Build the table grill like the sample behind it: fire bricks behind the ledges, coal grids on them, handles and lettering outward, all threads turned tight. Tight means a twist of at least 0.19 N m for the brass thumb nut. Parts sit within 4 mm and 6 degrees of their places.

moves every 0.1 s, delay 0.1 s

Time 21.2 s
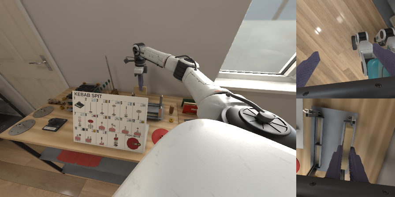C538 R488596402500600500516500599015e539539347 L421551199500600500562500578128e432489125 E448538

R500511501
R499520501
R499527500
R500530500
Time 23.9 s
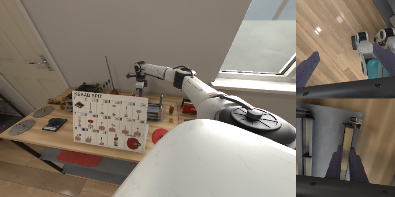C538 R488622402499600501517499599015e540549347 L421551199500600500562500578128e432490125 E448538

R500504500
R500503500
hold
hold
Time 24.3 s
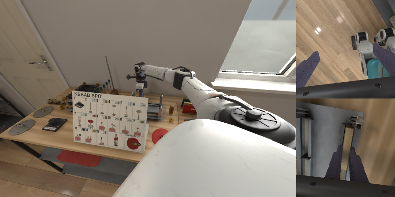C538 R488624402499600501516499599015e539550347 L421551199500600500562500578128e432490125 E448538

R500502500500500500510
hold
hold
hold
R500497500
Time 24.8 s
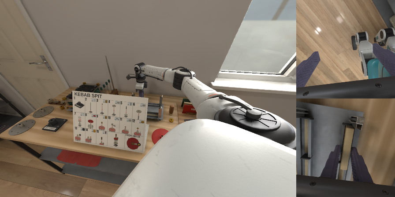C538 R488624402500600501516499599025e539550347 L421551199500600500562500578128e432490125 E448538

R500492500
R500481500
R500468500
R503459499499500500500
